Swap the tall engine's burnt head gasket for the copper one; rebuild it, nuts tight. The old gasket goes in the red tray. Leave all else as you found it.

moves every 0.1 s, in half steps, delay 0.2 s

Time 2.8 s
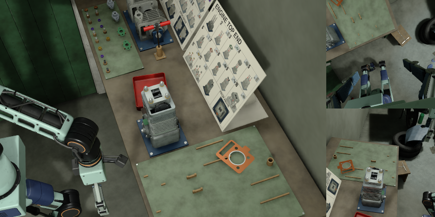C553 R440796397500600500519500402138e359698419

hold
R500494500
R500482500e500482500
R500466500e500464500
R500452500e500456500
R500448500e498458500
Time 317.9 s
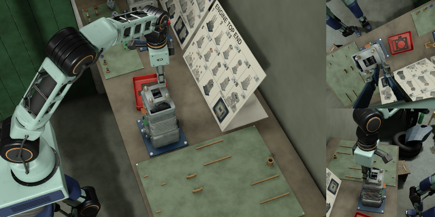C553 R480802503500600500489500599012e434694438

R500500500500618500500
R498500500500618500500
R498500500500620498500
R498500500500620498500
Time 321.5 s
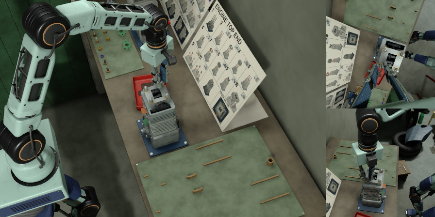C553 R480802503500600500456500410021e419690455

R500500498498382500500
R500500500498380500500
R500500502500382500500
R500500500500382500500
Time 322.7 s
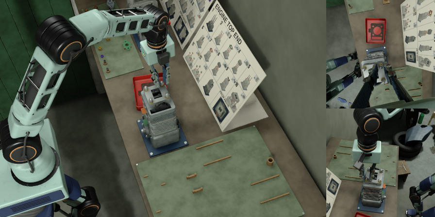C553 R480802503500600500578500563021e429692443

R500502500498382500500e526512475
R500500500500396500500
R502500498500418502479
R500500500500452500500
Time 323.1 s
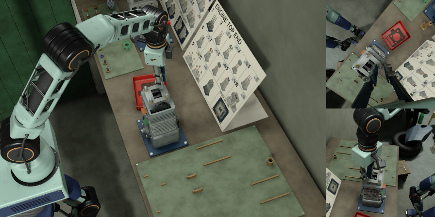C553 R480802503500600500506500600021e434694438

hold
hold
hold
hold
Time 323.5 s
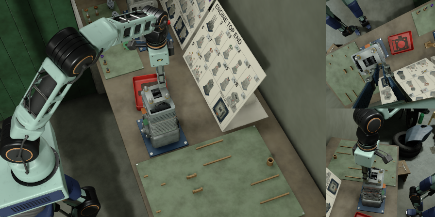C553 R480802503500600500485500599012e435695437

hold
hold
R500500500500550500500
R498500500500600500500
R498500500500618500500
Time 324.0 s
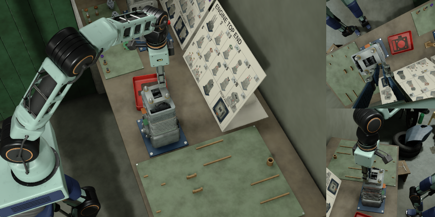C553 R480802503500600500499500600012e434694438

R498500500502618500500
R498500500502620500500
R498500500500622500500
R498498502500620500500
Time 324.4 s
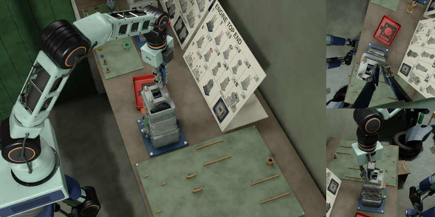C553 R480803503500600500577500563012e429692442

R498498502500620500500
R498498502500618500500
R498498502502620500500
R498498502502620500500
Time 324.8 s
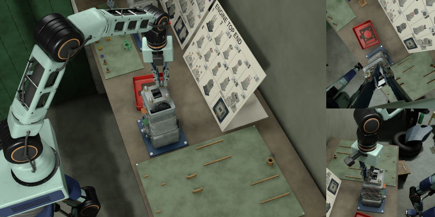C553 R480803503500600500598500479012e426691447

R498498502500618500500
R498498502500620500500
R498498502500620500500
R498498502500620500500
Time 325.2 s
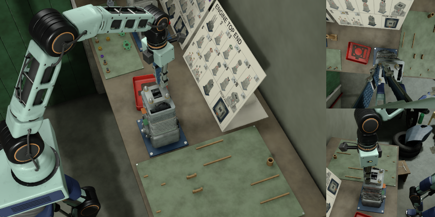C553 R480803503500600500545500411012e422691451

R498498502500618500500
R498498502500622500500
R498500502500620498500
R498500502500620498500
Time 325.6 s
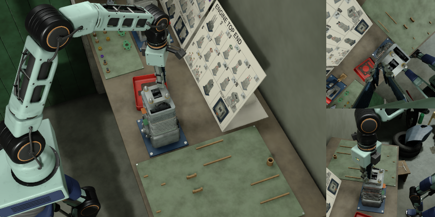C553 R481803502500600500457500410012e419691455

R498500502502618500500
R498500502502620500500
R496500501500618500500
R496500501500602500500
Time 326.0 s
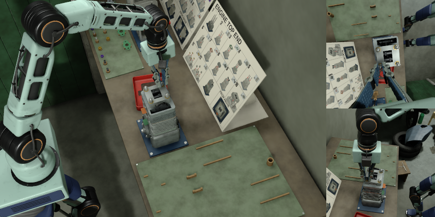C553 R481803502500600500403500477012e416691459

R496500501500580500510
R496500501500548500509
hold
R500500500500502500500
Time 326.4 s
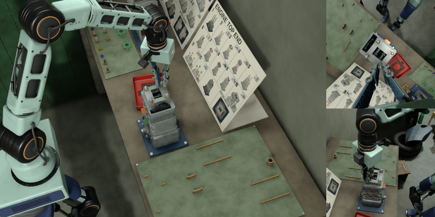C553 R480803503500600500406500535018e413691462

hold
hold
hold
R500500500500450500500
R500500500500400500500
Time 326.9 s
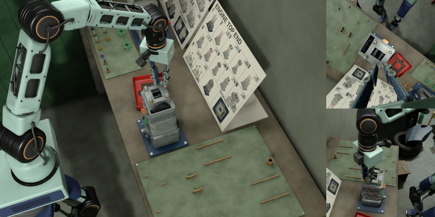C553 R480803503500600500407500536021e413691462

R502498498500382500500
R502500500500382500500
R500500500500382500500
R500500500498380500500
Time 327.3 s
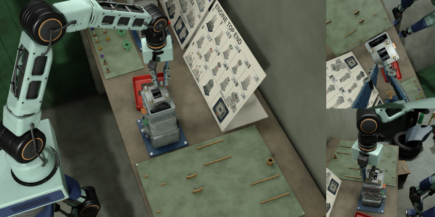C553 R480803503500600500405500468021e416691458

R500500498498380500500
R500500500500378500500
R500500500500378500500
R500500500500380500500
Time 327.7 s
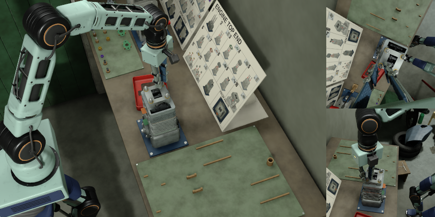C553 R480803503500600500466500406021e419691454

R500500500500380500500
R500500500500380500500
R500500500498380500500
R500500500498380500500
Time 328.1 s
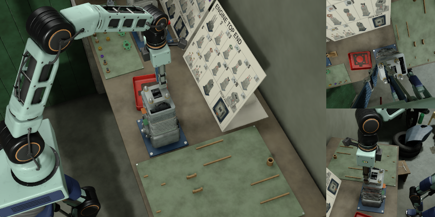C553 R480803503500600500552500415021e422691450

R502500500498380502500
R500500498500382502500
R500502498500382500500
R500500498500378500500
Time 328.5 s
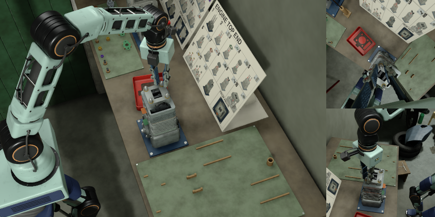C553 R480803503500600500599500488021e426691446

R500500500498378500500
R500500500498380500500
R500502500500382500500
R500500500500386500500
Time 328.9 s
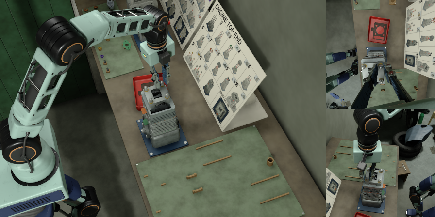C553 R480803503500600500570500571021e430693442

R500500500500398500500e525512477
R500500500500416502479
R502500498500454500500
R500500500500484500500
